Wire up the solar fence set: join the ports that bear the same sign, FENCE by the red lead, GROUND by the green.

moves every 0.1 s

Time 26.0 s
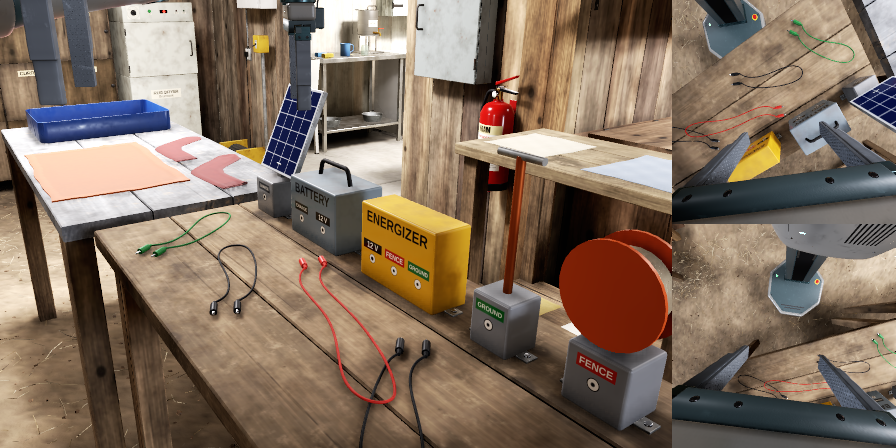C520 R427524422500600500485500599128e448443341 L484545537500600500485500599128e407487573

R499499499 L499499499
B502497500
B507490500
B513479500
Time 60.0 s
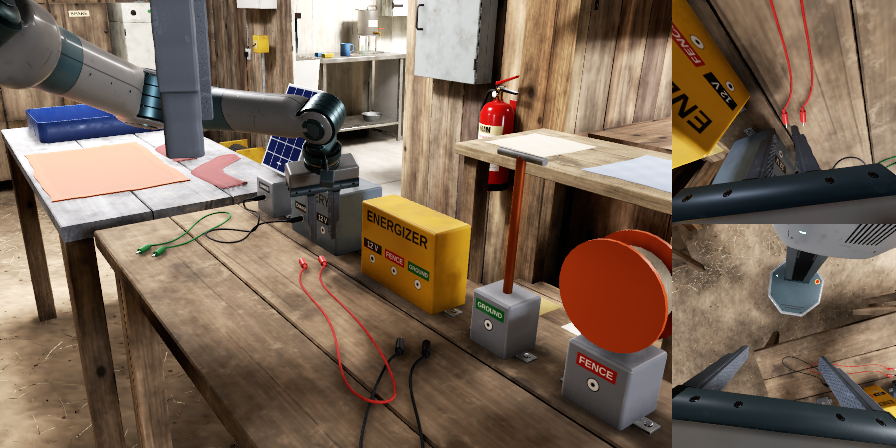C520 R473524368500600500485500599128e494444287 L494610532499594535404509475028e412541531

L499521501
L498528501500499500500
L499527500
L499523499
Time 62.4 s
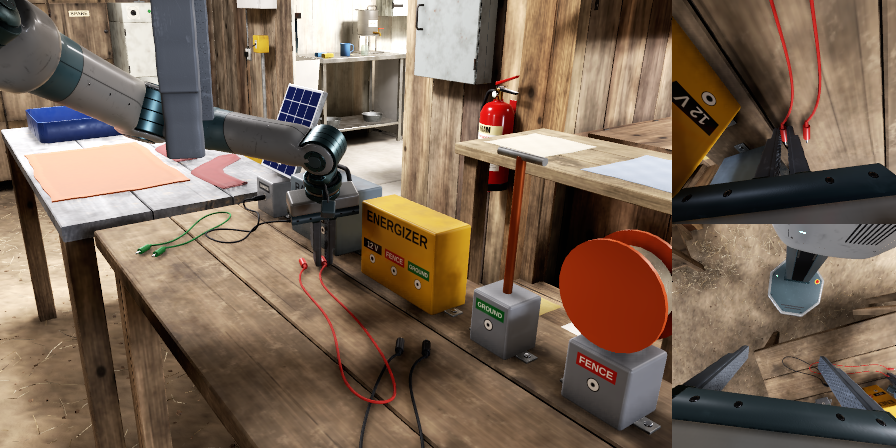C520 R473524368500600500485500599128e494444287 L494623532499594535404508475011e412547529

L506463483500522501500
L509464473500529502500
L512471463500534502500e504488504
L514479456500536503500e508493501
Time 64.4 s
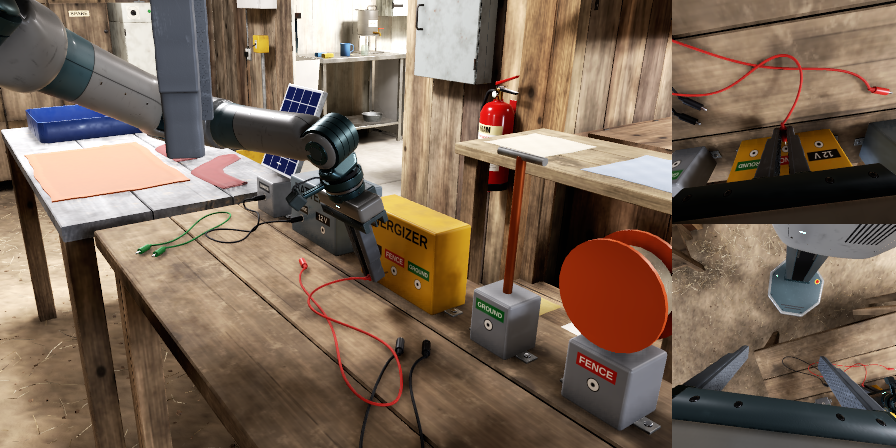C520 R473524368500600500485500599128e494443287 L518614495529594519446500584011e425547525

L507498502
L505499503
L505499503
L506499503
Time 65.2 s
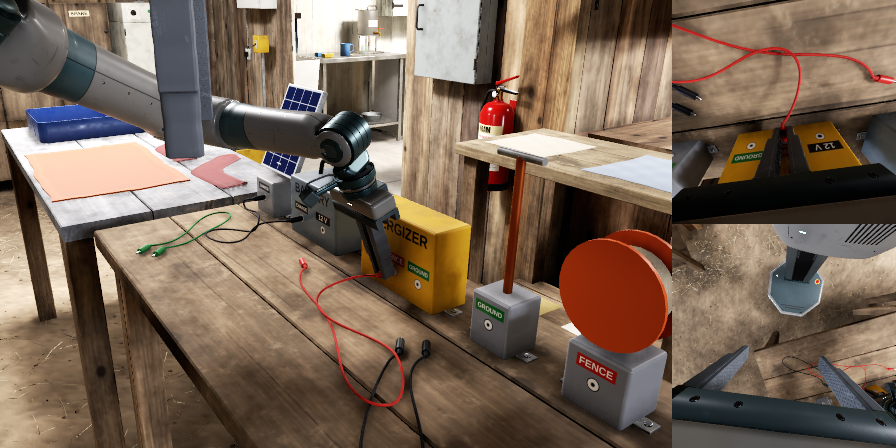C520 R473524368500600500485500599128e494443287 L522614498528594518446500584011e428547524

L511498507
L510498506
hold
hold
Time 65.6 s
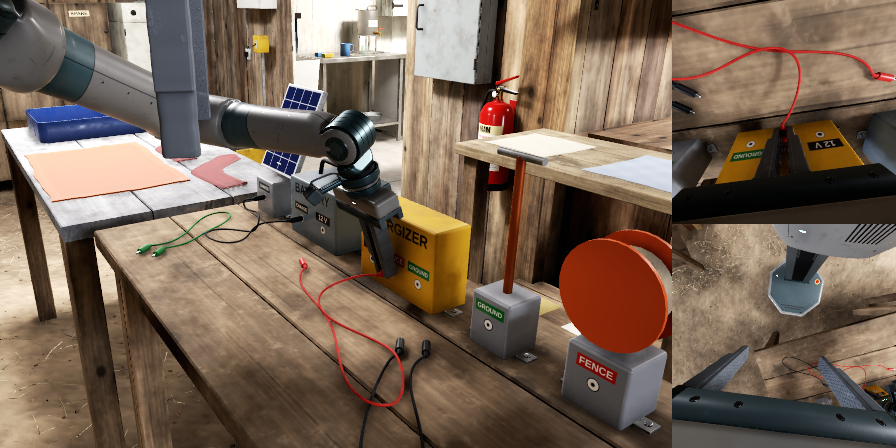C520 R472524368500600500485500599128e494444287 L523614498527595518446499584011e429547523

hold
L504498502
L500498500e497497503
L499498499
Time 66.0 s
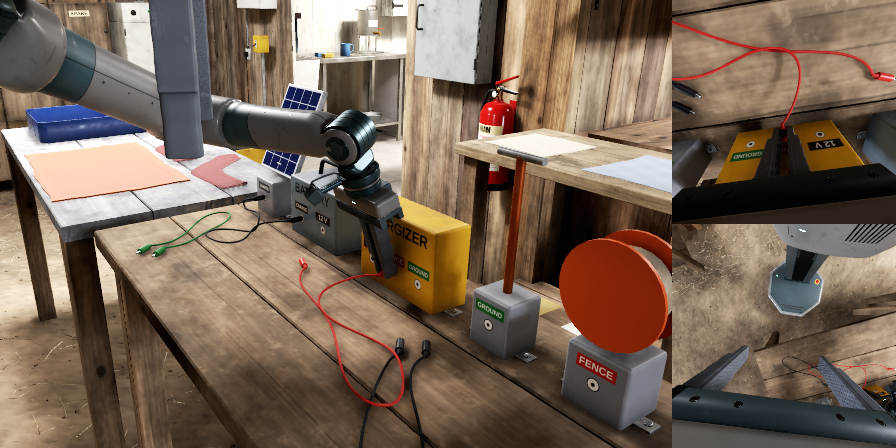C520 R473524368500600500485500599128e494444287 L523614498527595518446499584011e429547523

L499498499501500498517
hold
L499498499500500499500
L498498499
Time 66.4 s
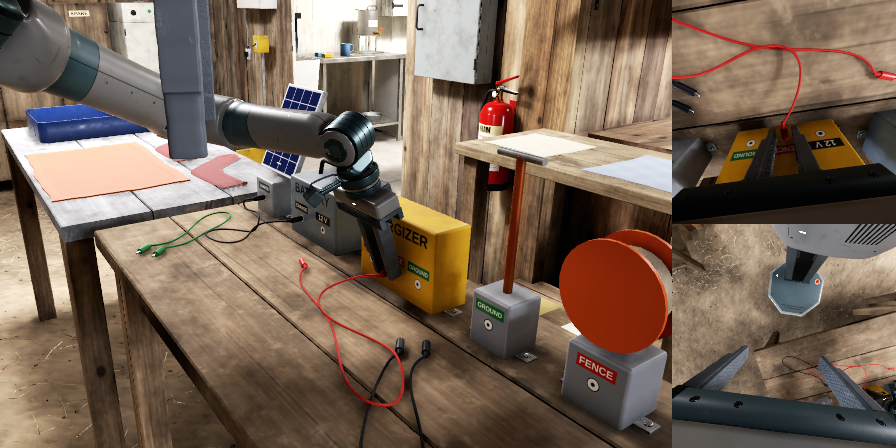C520 R473524368500600500485500599128e494443287 L524614498528594519446500584028e429546524

L497497499
L489489498500498500500
L480479498500495500500
L470474505500485500500
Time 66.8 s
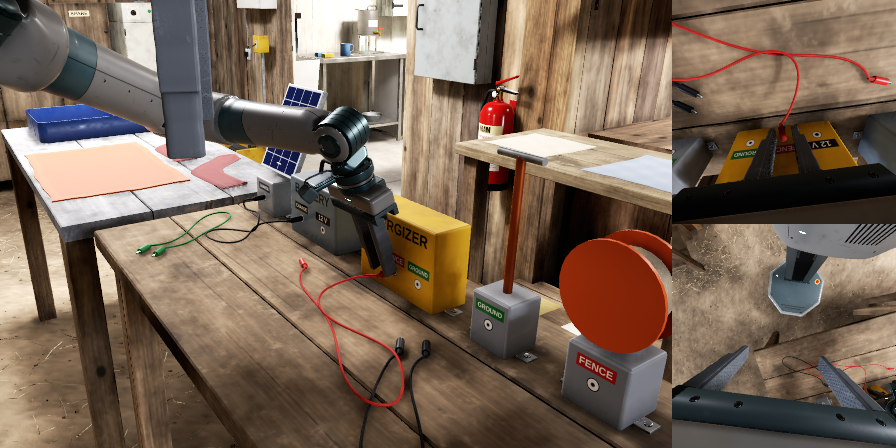C520 R473524368500600500485500599128e494443287 L522612498528594519445500583028e426545525

L464476514500474500500
L461483523500467500500
L461488529500464500500
L462494533500463500500
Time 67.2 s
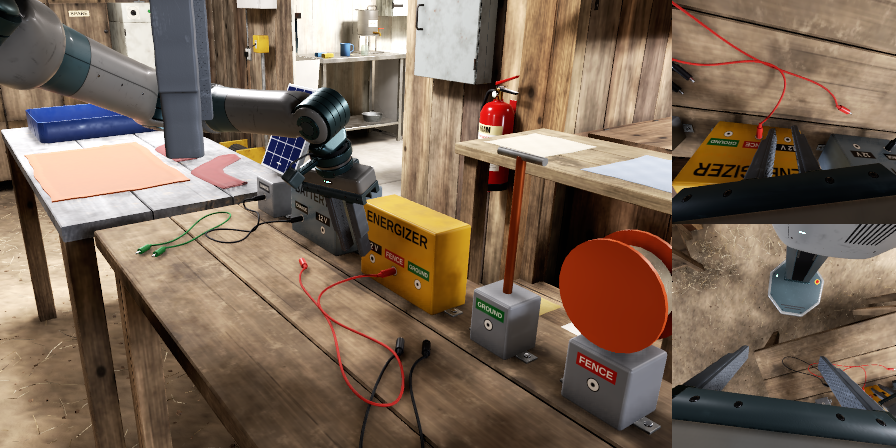C520 R473524368500600500485500599128e494443287 L510605504522594526423500563028e420542529

L464497535501463500500
L464500536500463501500e487494506
L464501536500463501500e487493506
L465503536500462501500e487494505
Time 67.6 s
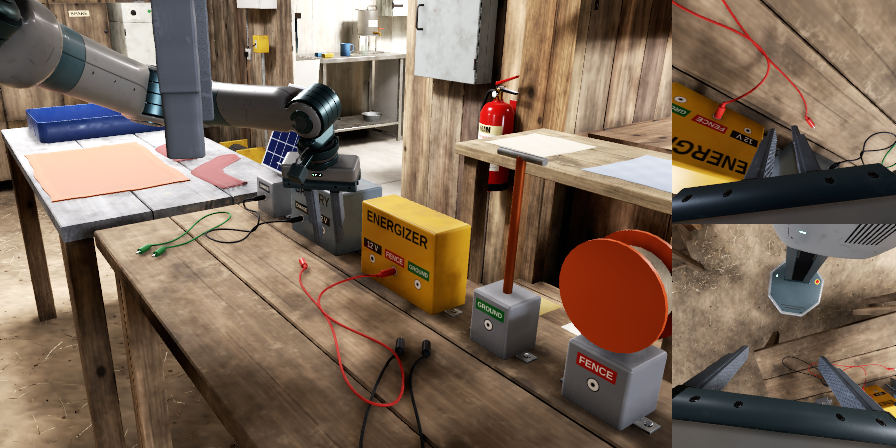C520 R473524368500600500485500599128e494444287 L496605518506594533402500518028e414540531

L466507534501464500500
L471512528501469500500
L477515521501477500500
L486512512500486500500
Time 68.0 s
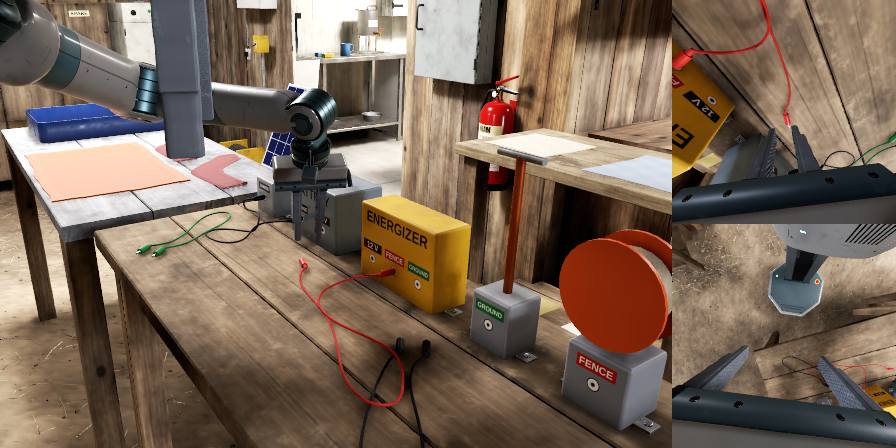C520 R473524368500600500485500599128e494443287 L485609528493594533402500480028e410539533

L493505505
L497501501
hold
hold
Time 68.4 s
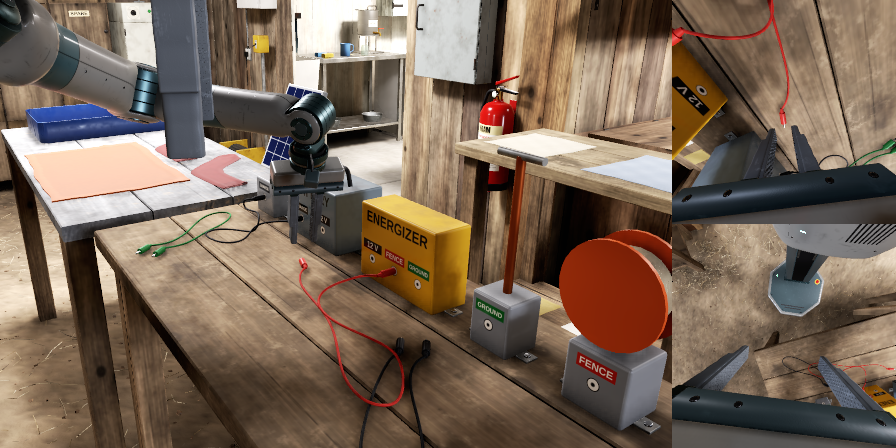C520 R473524368500600500485500599128e494443287 L484610530491594533403500474028e409539533

L500510499
L500521499
L499528499
L499527499
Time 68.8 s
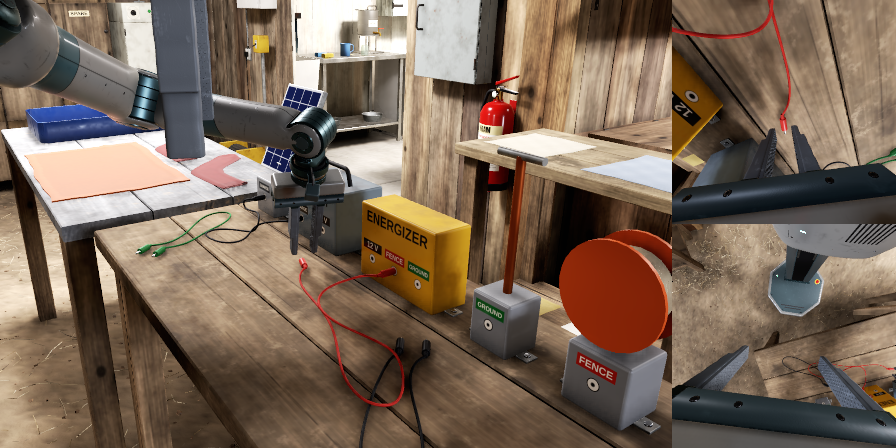C520 R473524368500600500485500599128e494443287 L484616530491594533403500474028e409541532

L499523499
L499517498
L499510499
L499505499
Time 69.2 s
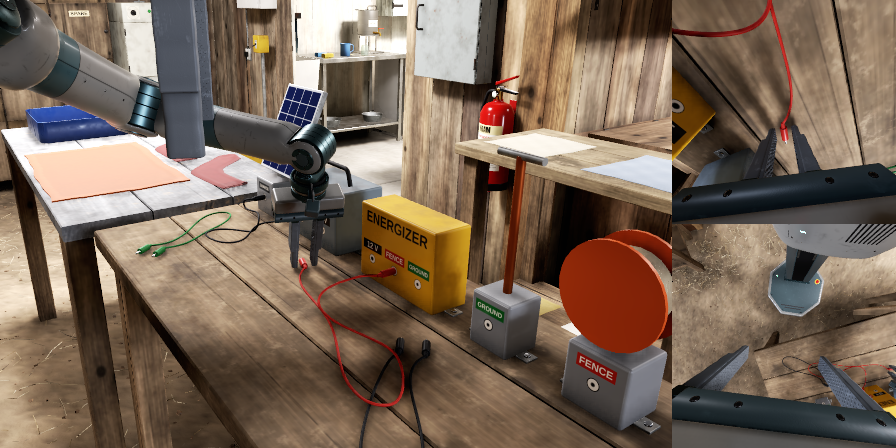C520 R473524368500600500485500599128e494443287 L484624530491594533403500475028e409545530

hold
hold
hold
L499499499500499500472
hold
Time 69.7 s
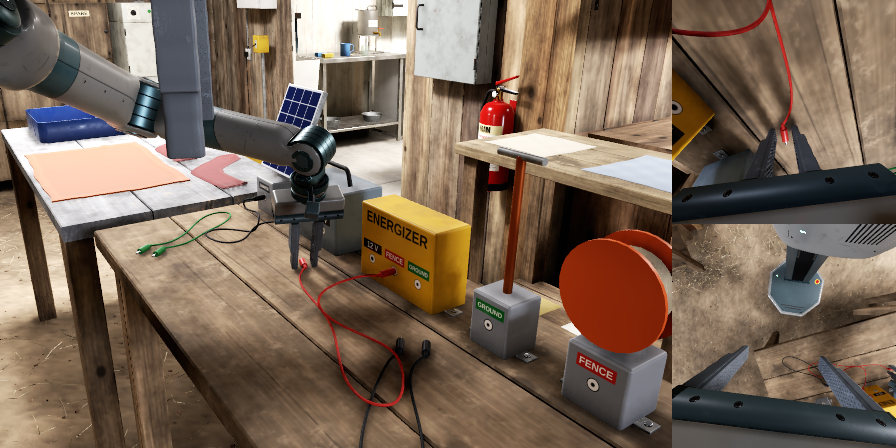C520 R473524368500600500485500599128e494443287 L484624530491594533403500475028e409545530

hold
hold
hold
hold
L501484496500502500500
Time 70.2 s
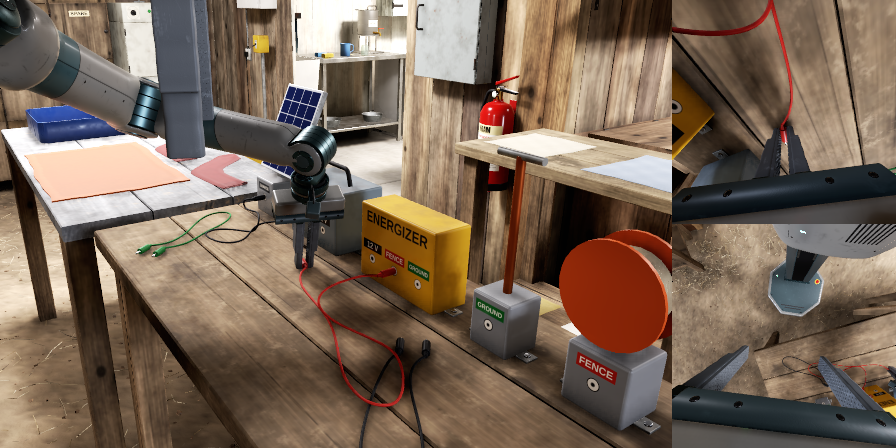C520 R473524368500600500485500599128e494443287 L484624530491594533403500474011e409545530

L505471491500505500500
L513460478500509500500
L522460464501513500500e524498496
L532469449501516500500e536508488
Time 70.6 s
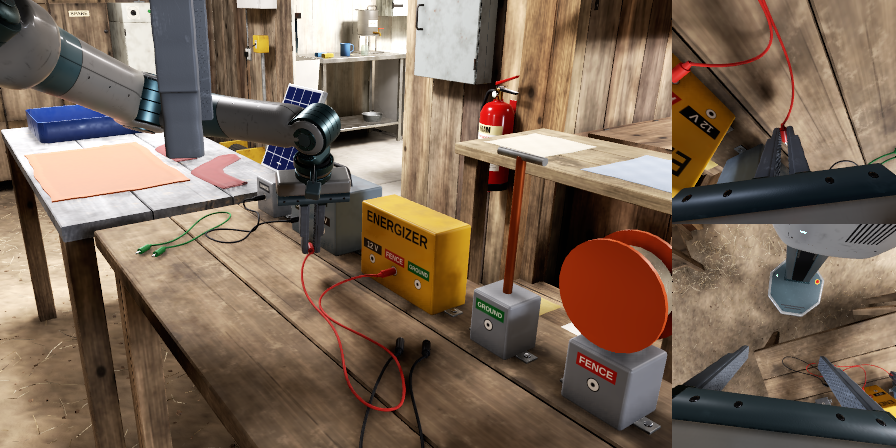C520 R473524368500600500485500599128e494443287 L489612522495594534401500485011e412543530

L538480439500518500500e545516480
L542491433500518500500e550522473
L542496431500518500500
L542498431500518500500e553517467
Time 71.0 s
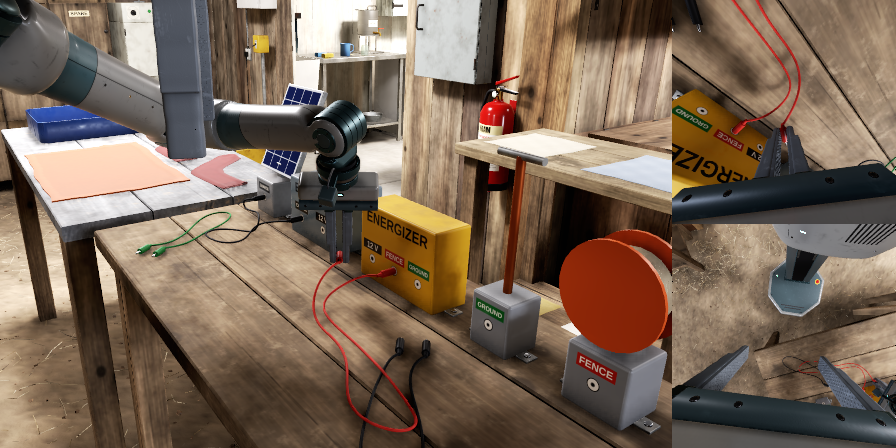C520 R473524368500600500485500599128e494443287 L504609499502594534400500507011e428549523

L542499431500519500500e554507468
L542499431500519500500e554504466
L543499430500519499500e552506462
L543499430499519499500e549508458
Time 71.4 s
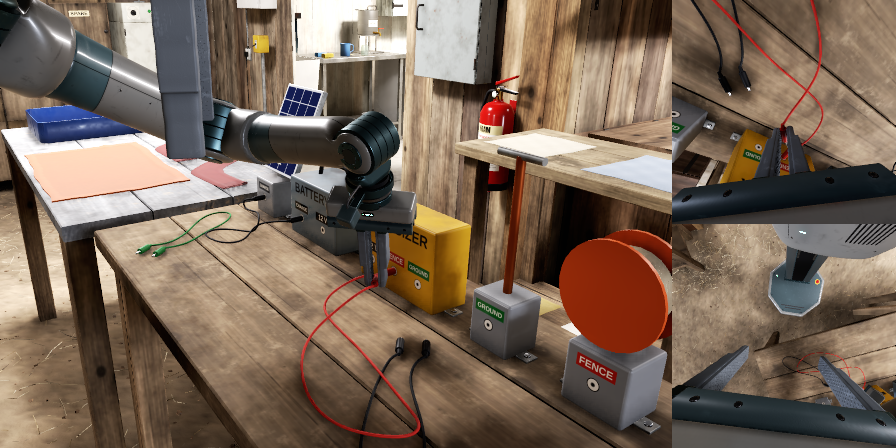C520 R473524368500600500485500599128e494443287 L519609476510594533404500529011e446552511

L542498430499519499500e547506455
L542498430500519500500e546504453
L542499430500519500500e545501450
L542499430500519499500e542499449
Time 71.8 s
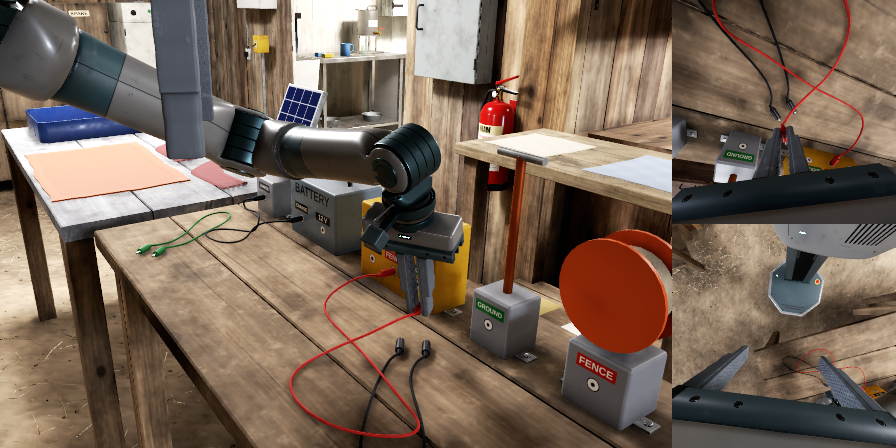C520 R473524368500600500485500599128e494443287 L534609452516594530413499550011e463554495

L542499430499519499500e539497448
L542499431499519499500e537495446
L542498431499519499500e535493445
L543500431500519499500e533491442
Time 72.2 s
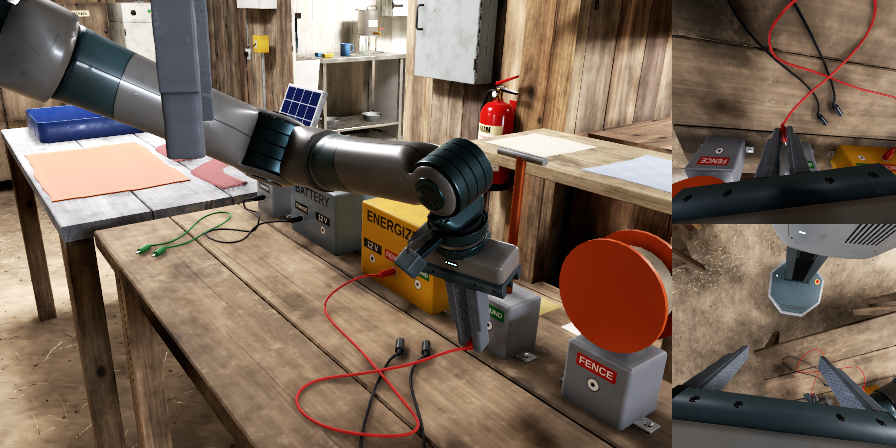C520 R473524368500600500485500599128e494443287 L549609428523594525427499568011e476552477

L544501434500518499500e530489441
L546505443500517499500e525490442
L547508456499516499500e519493446
L542512476499512499500
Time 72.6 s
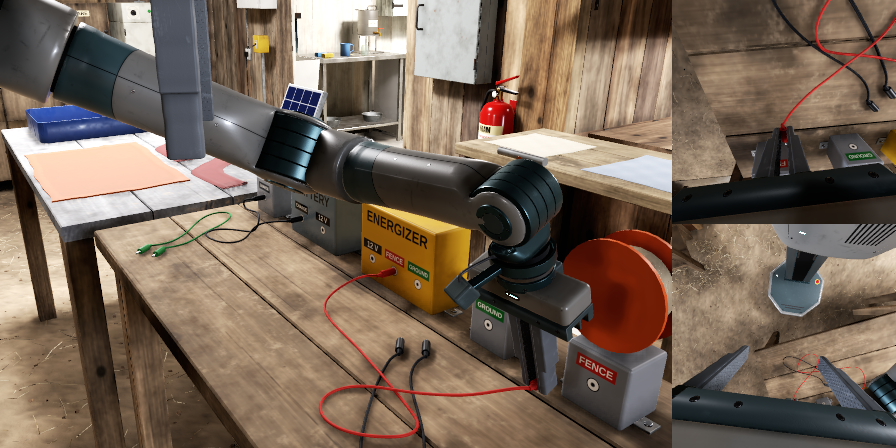C520 R473524367500600500485500599128e494443287 L565611409527594520442499581011e485548457

L534513493499507499500
L520509503
L509504505500501499500
hold
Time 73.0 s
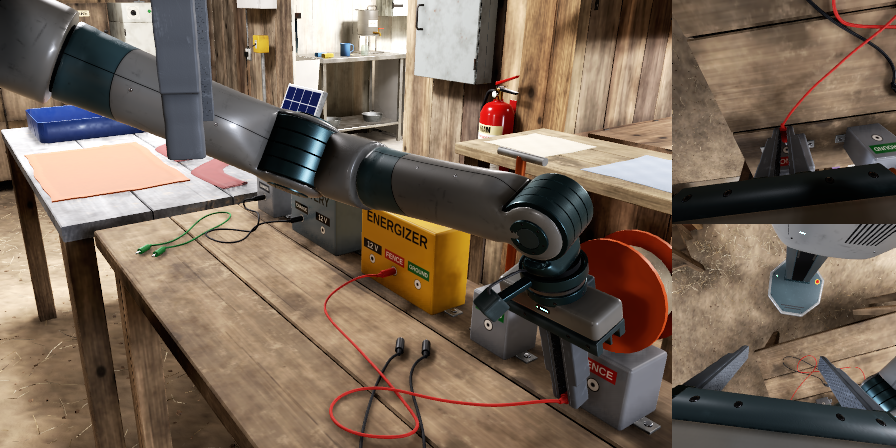C520 R473524368500600500485500599128e494443287 L573614408528594519446500584011e487547449

hold
hold
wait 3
L498500501
hold
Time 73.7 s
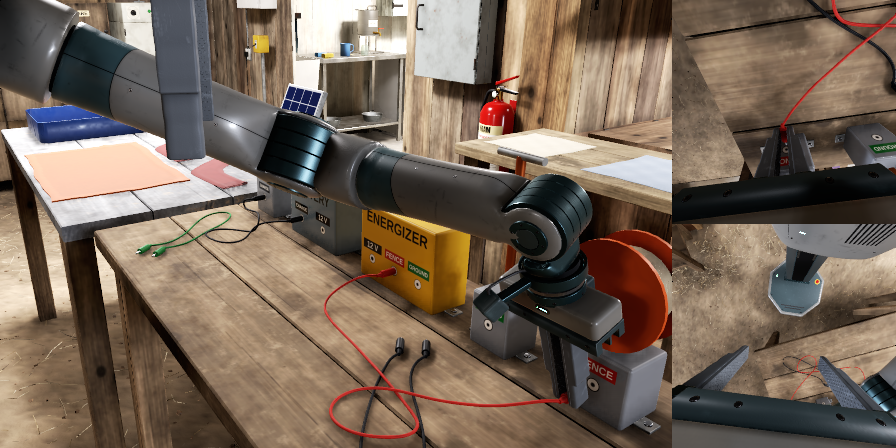C520 R473524368500600500485500599128e494443287 L573615409529594519446500584011e487547450

hold
hold
L501498501
L504498502
L506497503
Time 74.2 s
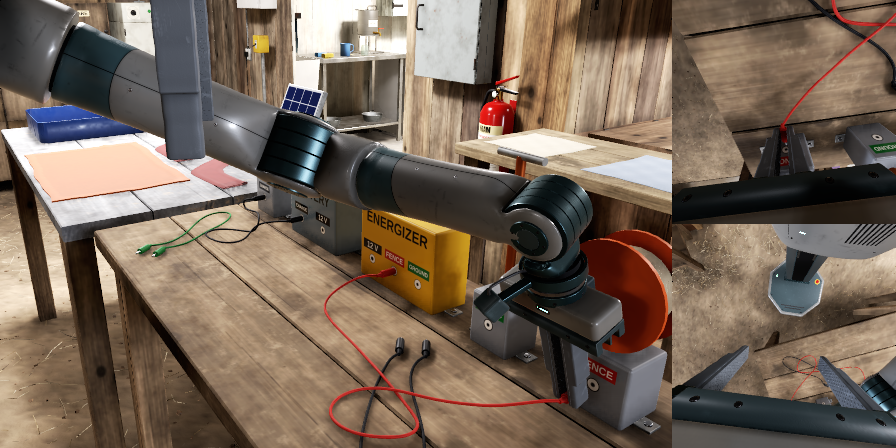C520 R473524368500600500485500599128e494443287 L573615409528594519445500584011e487547449

L506498504
L505498504
L504498505
L505498505
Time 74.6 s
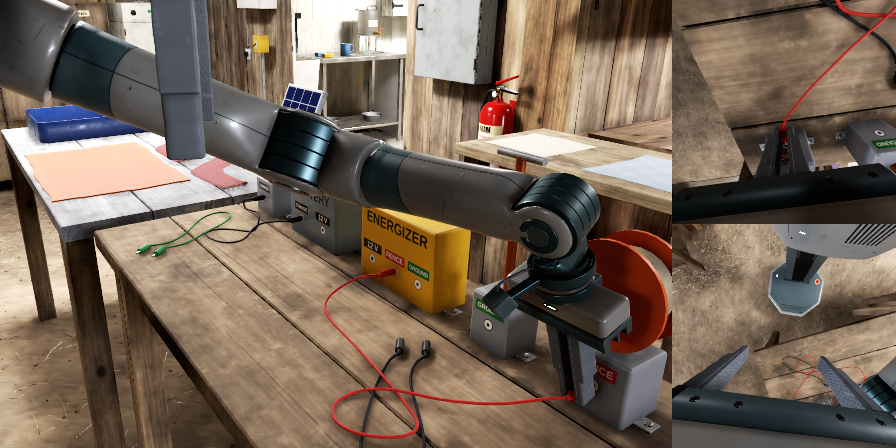C520 R473524368500600500485500599128e494443287 L576614410528594519445500584011e488546448

L507498506
L509499507
L510498508
L510499508
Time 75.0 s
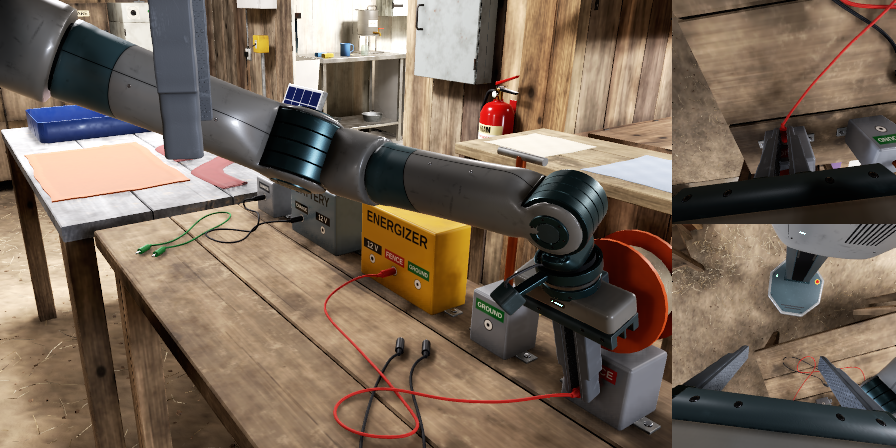C520 R473524367500600500485500599128e494443287 L578614411527594518445500584011e489545447

L512499509
L511499509
hold
hold
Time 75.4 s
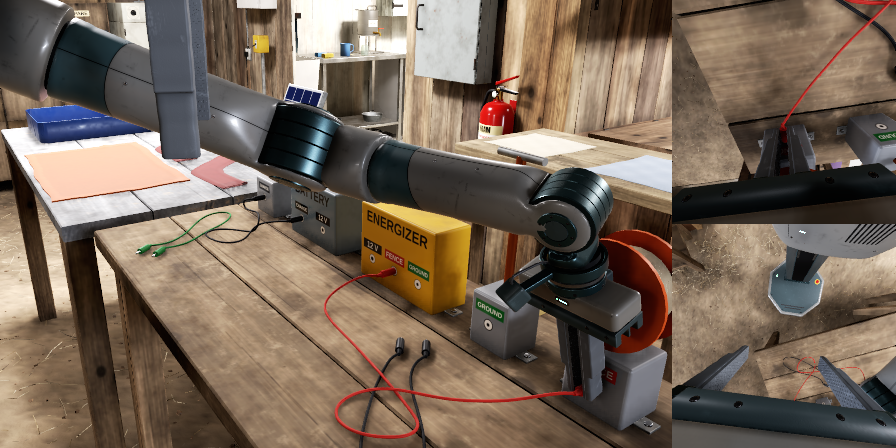C520 R472524367500600500485500599128e494443287 L578614412526595518446499584011e489544445

hold
L504499504
L500499502
L499499501
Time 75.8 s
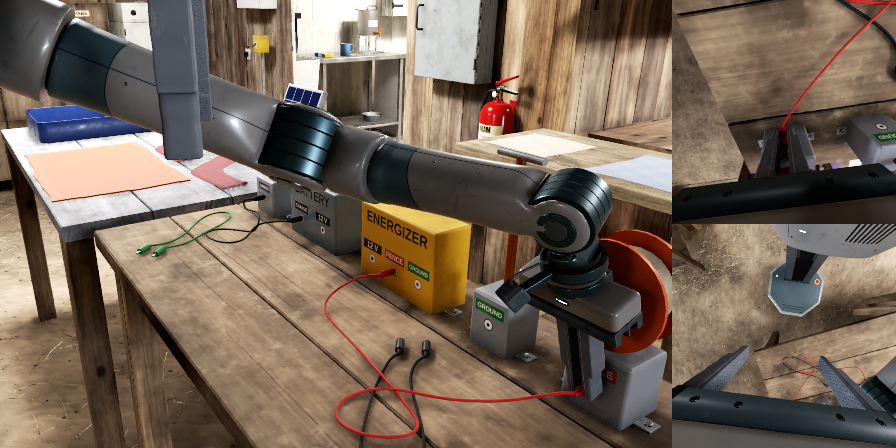C520 R473524367500600500485500599128e494444287 L578614412527595518445499584011e489545446

L499499501501500498517
hold
hold
hold
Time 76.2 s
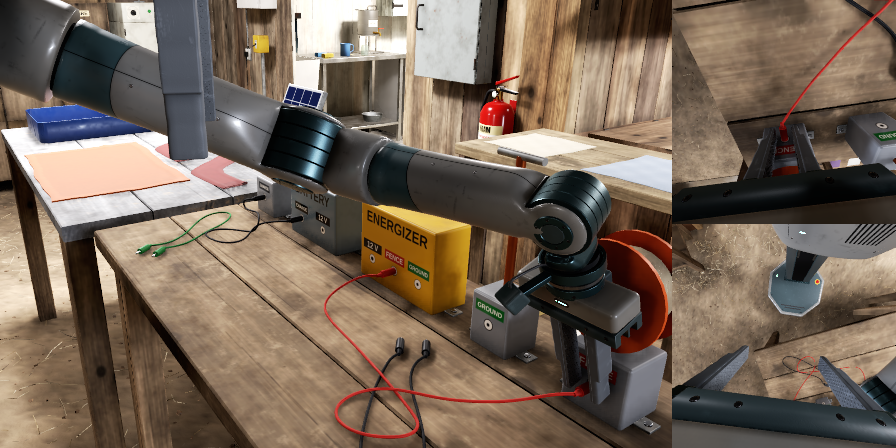C520 R473524368500600500485500599128e494443287 L579614412528594519445499584028e489545447

L496497500
L489489499
L480480499499498500500
L466474507499491500500e494502528
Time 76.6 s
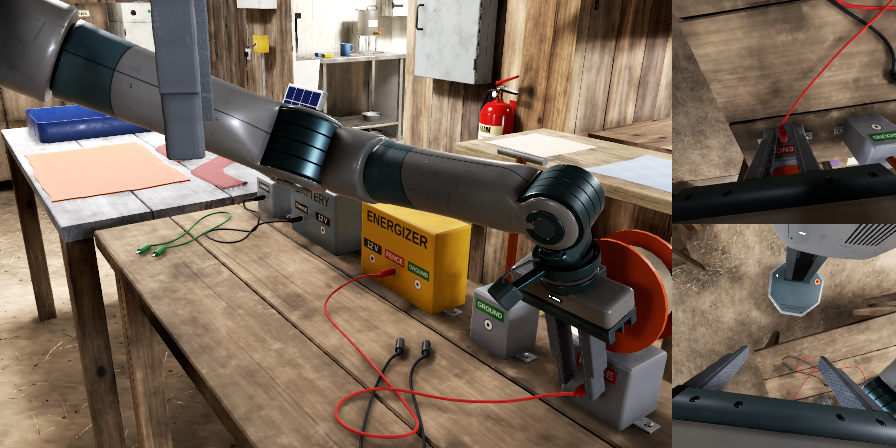C520 R473524368500600500485500599128e494443287 L576612412528594519445500584028e488545450

L454475519500483500500e491504535
L446481533500477500500
L442488543500473500500
L442494550500471501500
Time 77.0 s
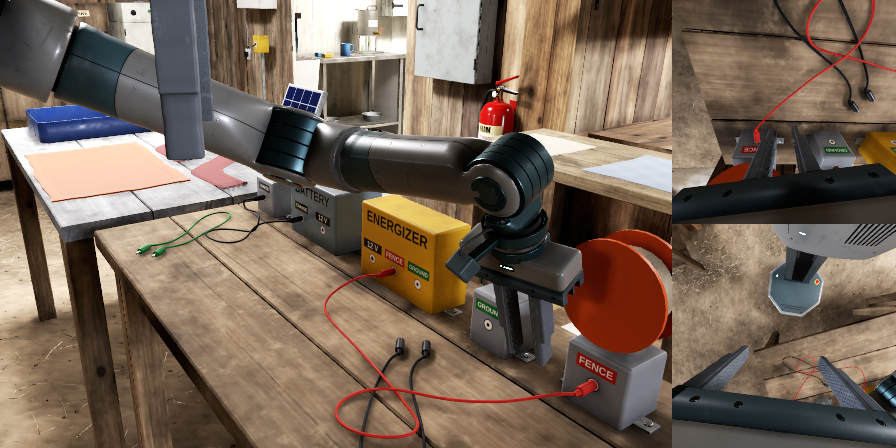C520 R473524368500600500485500599128e494443287 L559605420524594525427501569028e483549464

L442498553500471501500e476511545
L443500554500471501500e479495551
L443502554500472501500e482479556
L447505550500473501500e484471553
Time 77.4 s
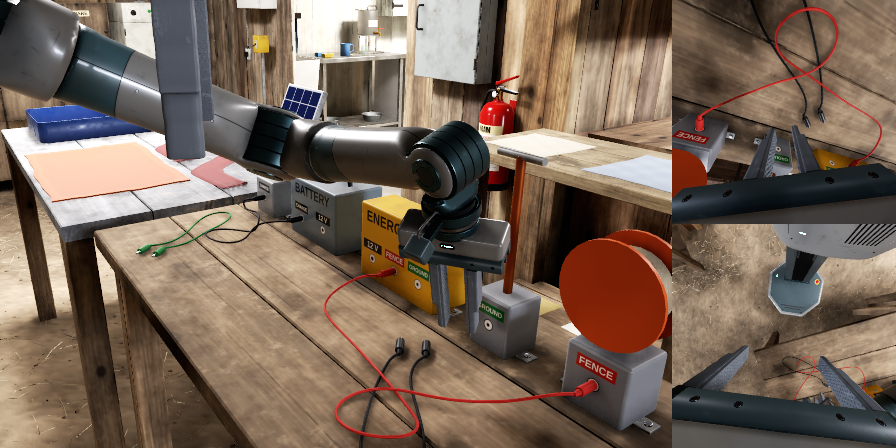C520 R473524368500600500485500599128e494443287 L540605438515594531409501541028e475549482

L452508544500476501500e485471546
L462513534500481501500e486483532
L473515524500487501500
L485512513500492501500
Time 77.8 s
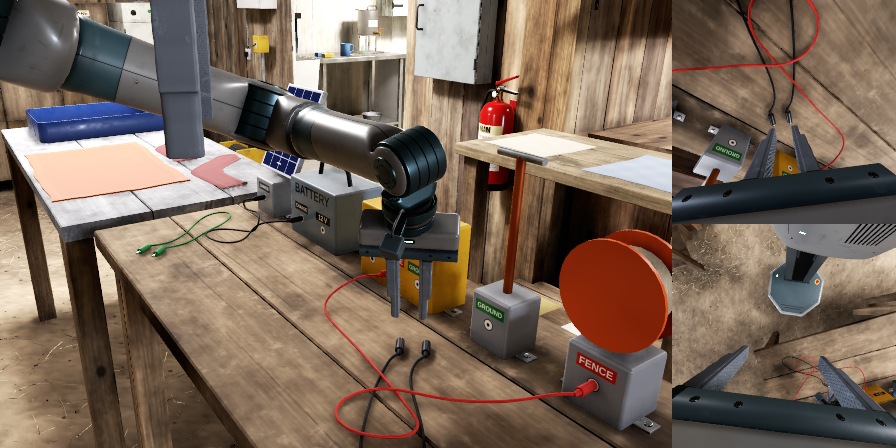C520 R473524368500600500485500599128e494443287 L527608450508594534402501519028e469543495

hold
L497501501500499501500
hold
L499499499
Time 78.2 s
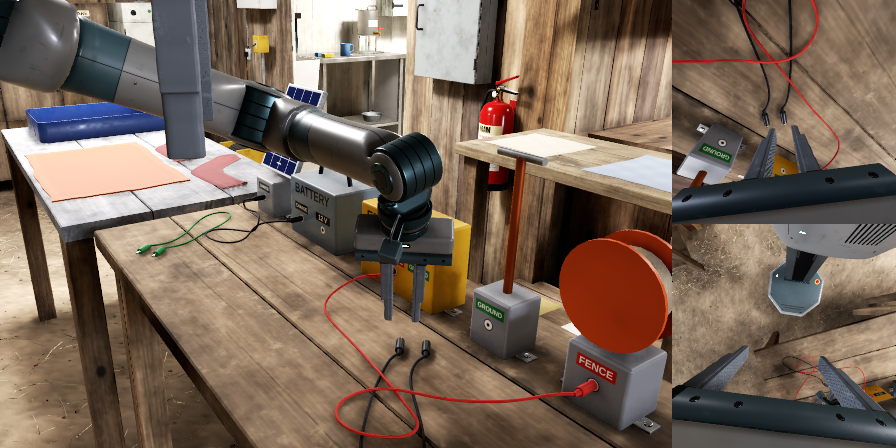C520 R473524368500600500485500599128e494443287 L525610453505594534401500515028e468543496

L499501499
L499510499
L498520499500501500500
L498527499
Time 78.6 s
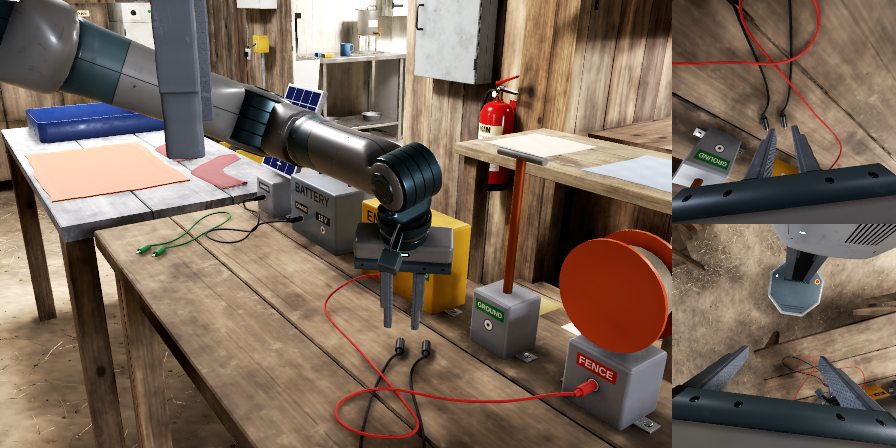C520 R473524368500600500485500599128e494443287 L525615453505594534401500515028e468545495

L498527499
L498523499
L498518499
L499511499
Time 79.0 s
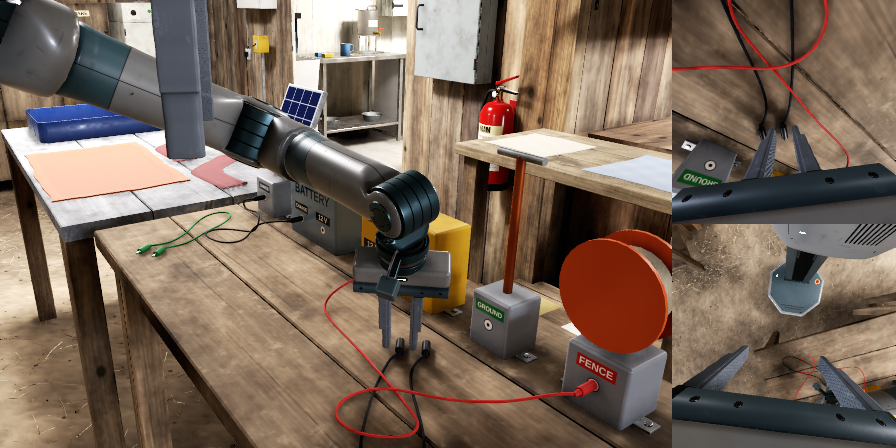C520 R473524368500600500485500599128e494443287 L525623452505594534401500516028e466549494

L499506499
hold
hold
L499499500500500500472
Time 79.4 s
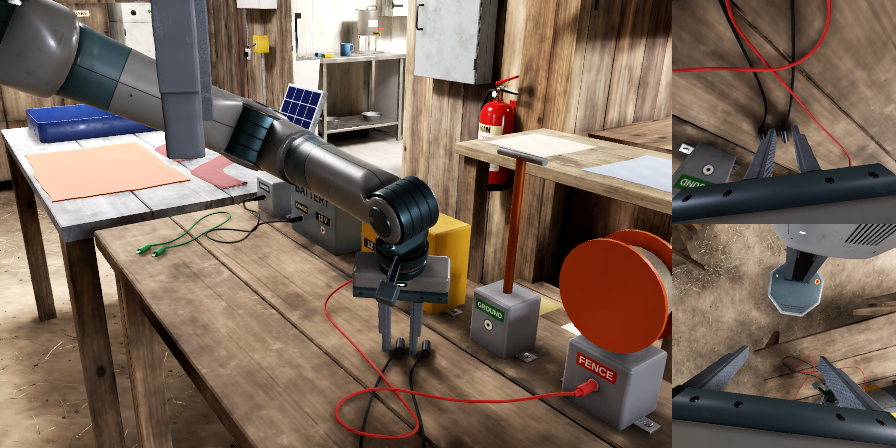C520 R473524368500600500485500599128e494443287 L525624452505594534401500516028e466550494

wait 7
L499498499
hold
hold
L498485502500503500500e502490505
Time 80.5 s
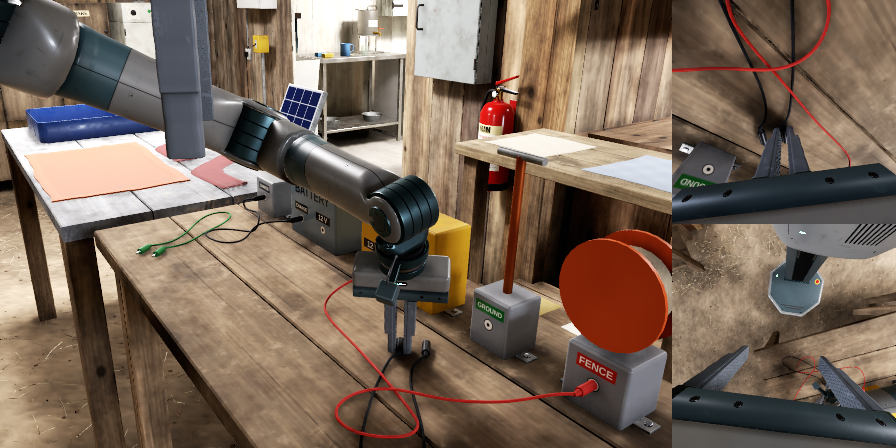C520 R473524368500600500485500599128e494443287 L525624452505594534401500516011e466550494

L496472506500506500500e500483513
L491462519500512499500e490476528
L484462533500518500500e478473541
L477470549500523500500e462471553
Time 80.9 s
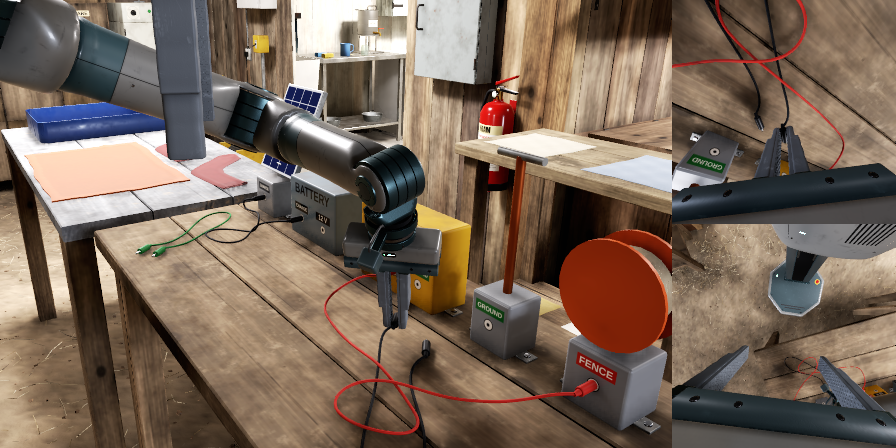C520 R473524368500600500485500599128e494443287 L522613458510594533404500528011e463543502

L472480559500526501500e449472558
L468491564500527501500e438474558
L468496566500527500500e432474553
L469500566500527500500e429474547
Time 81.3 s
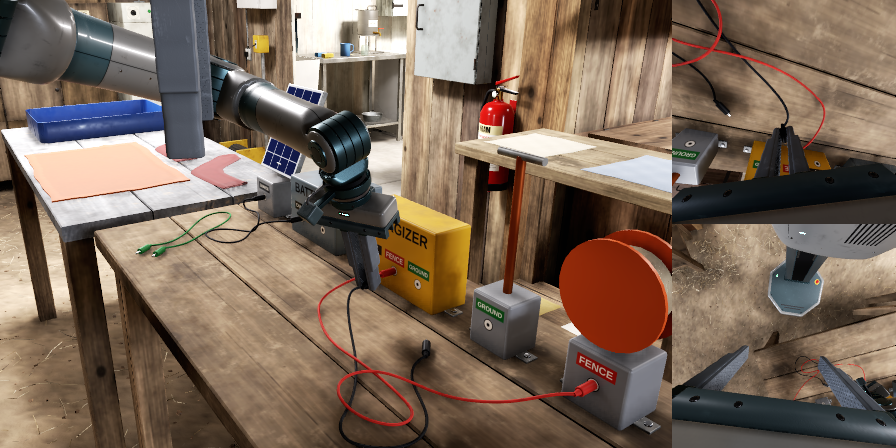C520 R473524368500600500485500599128e494443287 L512609479520594528418500557011e443533522

L473502565500526500500e430473540
L482506562500525500500e440476530
L492509556500522500500
L503511544501516500500
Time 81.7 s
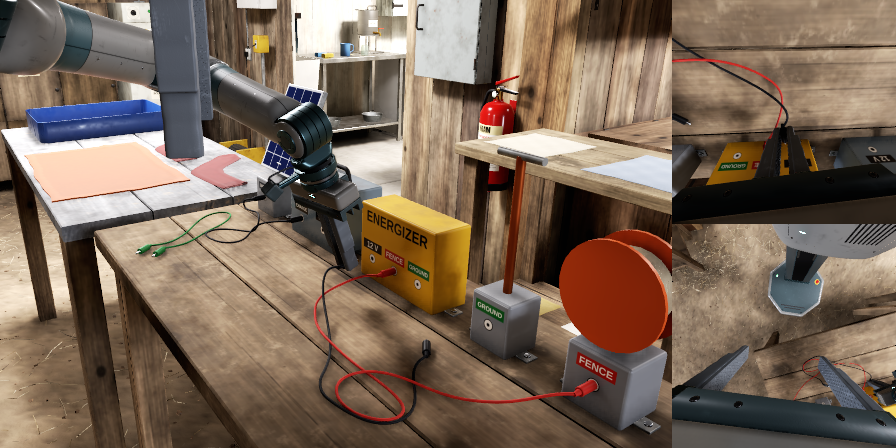C520 R473524368500600500485500599128e494444287 L505611501527594520438500579011e420525534

L510512531501510500500
L510508517
hold
hold
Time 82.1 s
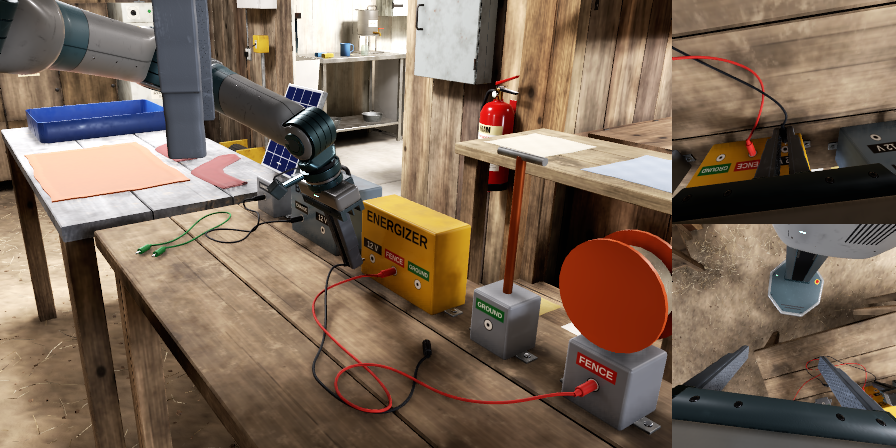C520 R473524368500600500485500599128e494444287 L509614509528594519445500584011e418524535

hold
hold
hold
L500499499
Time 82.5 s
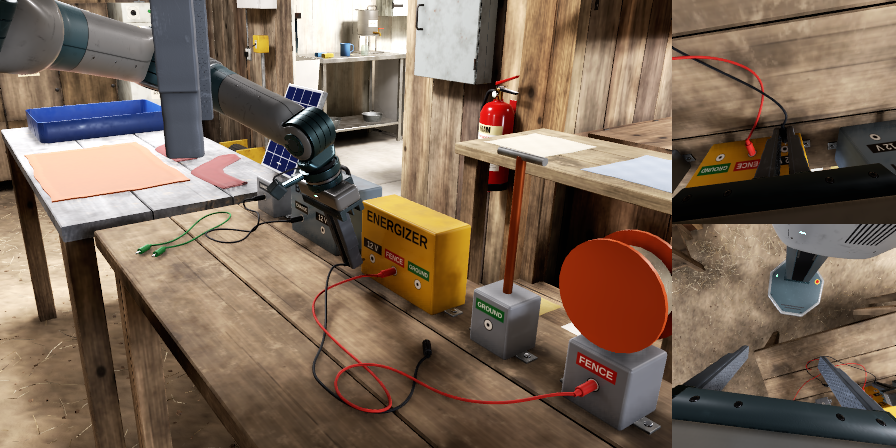C520 R473524368500600500485500599128e494444287 L508614510528594519445500584011e418524535

hold
hold
L503499499
L506499499
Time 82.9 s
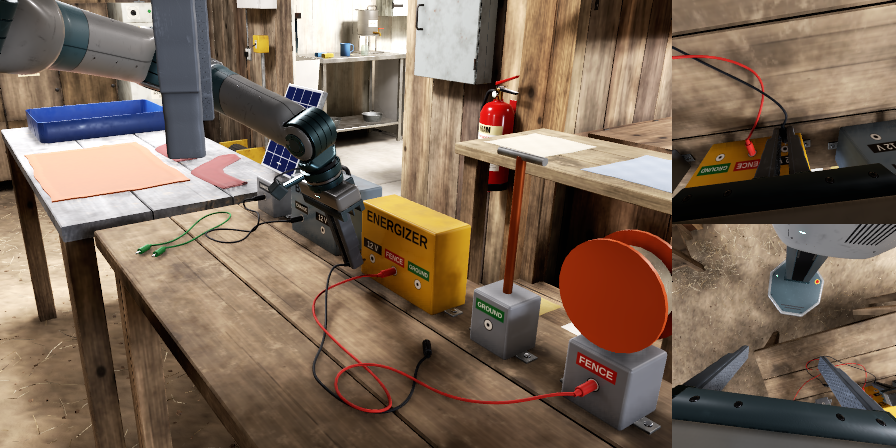C520 R473524368500600500485500599128e494444287 L509614510528594519445500584011e418524535

L508499500
L507498501
L505498502
L505498503
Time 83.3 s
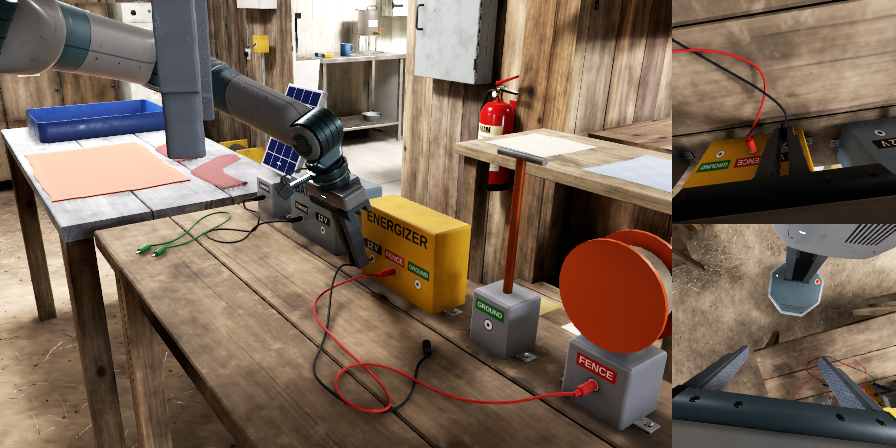C520 R473524368500600500485500599128e494444287 L512615510528594519445500584011e420525534

L505498503
L506498504
L508499504
L509499504
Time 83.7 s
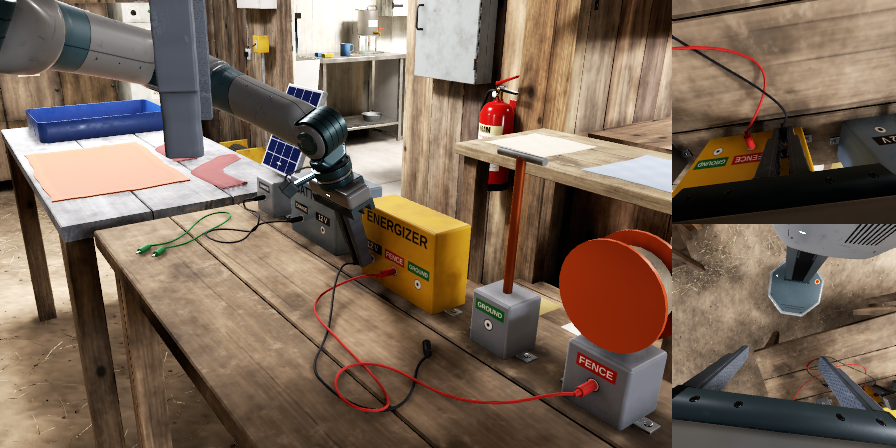C520 R473524368500600500485500599128e494444287 L513615511528594519445500584011e421525534

L510499505
L511499506
hold
L509499505
